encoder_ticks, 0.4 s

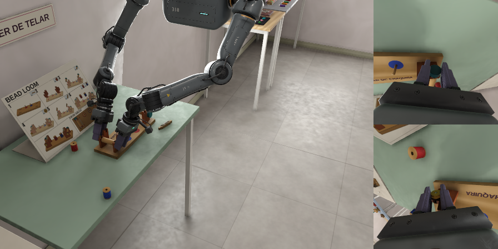R joints 8 32 -31 93 -22 -55 -30, 514 -239 59, 50 0 -87, -87 0 -50, 24. L joints 36 -3 -55 55 -39 -47 0, 516 -122 58, 25 -31 -92, 97 0 26, 29. Torso joints 701. Base. Camera 1431 608 952, -75 -34 -57, -43 90 1
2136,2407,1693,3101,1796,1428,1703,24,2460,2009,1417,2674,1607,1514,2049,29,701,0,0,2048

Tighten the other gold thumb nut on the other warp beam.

2183,2310,1822,3021,1537,1326,1769,0,2444,2066,1300,2770,1771,1519,2021,1,701,0,0,2048
